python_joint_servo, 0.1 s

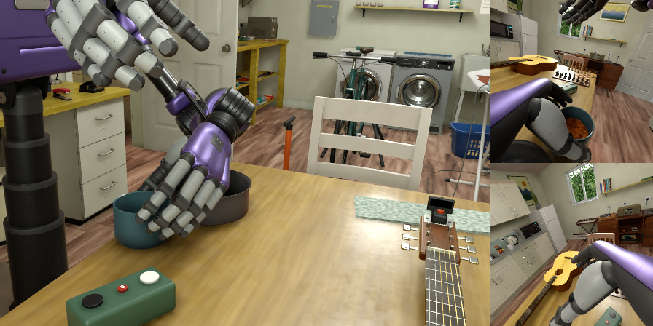R joints 128 59 -107 140 -127 107 -9, 701 -436 442, 77 12 -63, 15 -99 0, 168, tips 26 -19 216, 37 182 218, 7 183 219, -22 184 213, -49 181 180. L joints 43 9 -52 96 77 -63 13, 525 -228 82, -57 -45 -68, -54 84 -10, 147, tips 27 4 218, 37 -169 220, 7 -170 219, -22 -170 213, -49 -170 185. Torso joints 406. Camera 973 -1027 488, -26 91 -32, 96 29 4
right.servo_j([2.231, 1.035, -1.873, 2.451, -2.222, 1.871, -0.162])
right.gripper.move(0.168)
right.move_thumb(0.026, -0.019, 0.216)
right.move_index(0.037, 0.182, 0.218)
right.move_middle(0.007, 0.183, 0.219)
right.move_ring(-0.022, 0.184, 0.213)
right.move_little(-0.049, 0.181, 0.180)
left.servo_j([0.748, 0.158, -0.912, 1.676, 1.340, -1.106, 0.228])
left.gripper.move(0.147)
left.move_thumb(0.027, 0.004, 0.218)
left.move_index(0.037, -0.169, 0.220)
left.move_middle(0.007, -0.170, 0.219)
left.move_ring(-0.022, -0.170, 0.213)
left.move_little(-0.049, -0.170, 0.185)
torso.move(0.406)

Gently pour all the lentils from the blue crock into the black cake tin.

right.servo_j([2.230, 1.035, -1.874, 2.452, -2.223, 1.871, -0.162])
left.servo_j([0.735, 0.158, -0.921, 1.679, 1.325, -1.095, 0.225])
left.gripper.move(0.146)
left.move_middle(0.007, -0.168, 0.219)
left.move_ring(-0.022, -0.169, 0.213)
